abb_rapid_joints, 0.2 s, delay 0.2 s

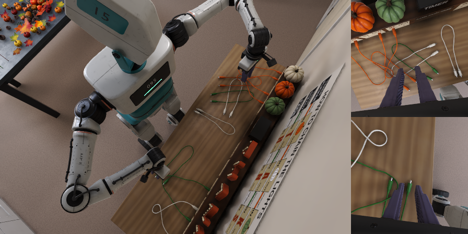R joints 97 49 -116 127 77 -85 166, 344 -255 73, 1 -26 -97, -100 -6 0, 26. L joints 118 81 -103 120 98 -97 39, 369 372 231, 7 0 -100, 0 -100 0, 26. Torso joints 383. Base. Camera 525 -169 1123, -28 18 -94, 72 69 -9
T_ROB_R: MoveAbsJ [96.5,49.0,-115.5,127.4,77.1,-85.5,166.3], vmax, fine, tool0;
T_ROB_R: g_MoveTo 25.6;
T_ROB_L: MoveAbsJ [117.7,81.0,-103.5,120.1,98.4,-96.9,39.2], vmax, fine, tool0;
T_ROB_L: g_MoveTo 25.6;
Set_torso [382.8];
Set_base [0.0,0.0,0.0];

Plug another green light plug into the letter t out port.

T_ROB_R: MoveAbsJ [94.9,47.0,-115.1,125.6,77.6,-85.5,171.4], vmax, fine, tool0;
T_ROB_L: MoveAbsJ [117.6,80.8,-103.5,120.1,98.6,-96.9,39.3], vmax, fine, tool0;
Set_base [-0.1,0.0,0.0];
